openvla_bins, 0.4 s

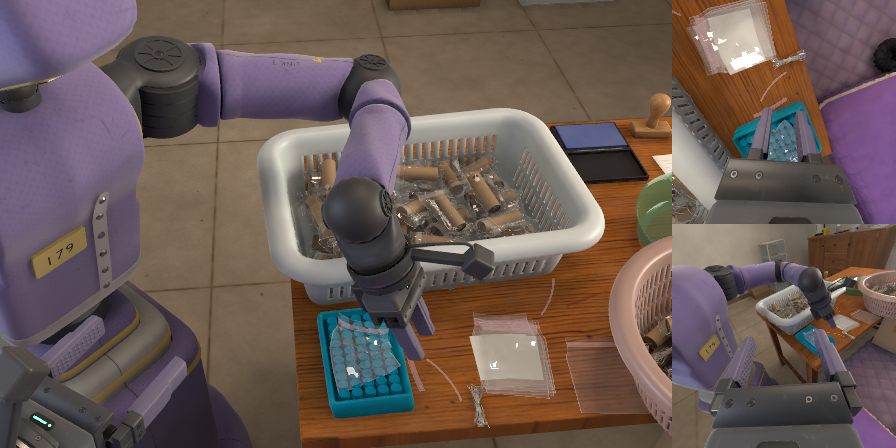R -156 98 534, 46 -56 69, 88 35 -31, 68. L 90 123 771, 39 77 50, -39 63 -66, 26. Camera 707, 0 -72 -69

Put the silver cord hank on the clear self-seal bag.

128 128 128 128 128 128 255 144 132 124 127 170 167 96
